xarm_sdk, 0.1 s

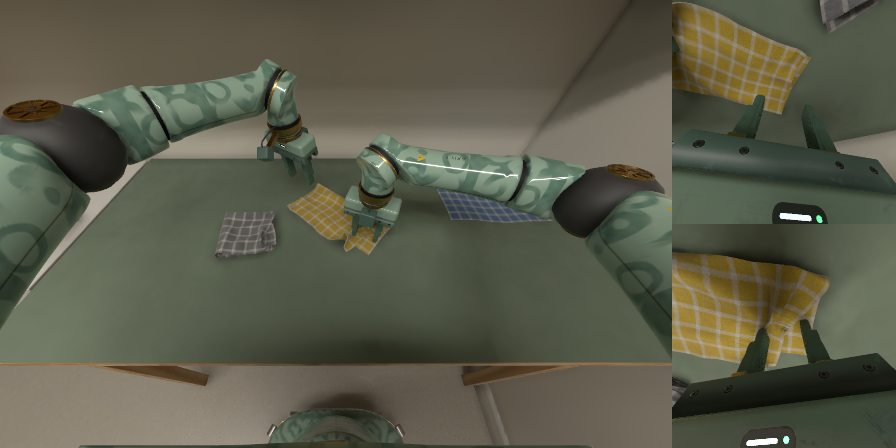R 530 -72 815, 1 5 -100, -35 -93 -5, 42. L 658 90 892, 10 -10 -99, 59 81 -2, 50. Base. Head 0 50. Camera 193 0 1254, 64 0 -77, 0 -100 0
right.set_servo_cartesian([529.6, -72.3, 815.0, -177.4, 0.4, -20.7])
right.set_gripper_position(322)
left.set_servo_cartesian([658.4, 90.3, 891.9, -178.8, 8.0, 144.2])
left.set_gripper_position(384)
base.move(0.0, 0.0, 0.0)
head.move(0.0, 50.1)

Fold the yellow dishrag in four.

right.set_servo_cartesian([531.7, -72.8, 811.3, -177.4, 0.4, -25.2])
left.set_servo_cartesian([658.8, 90.2, 891.6, -178.8, 8.0, 144.2])
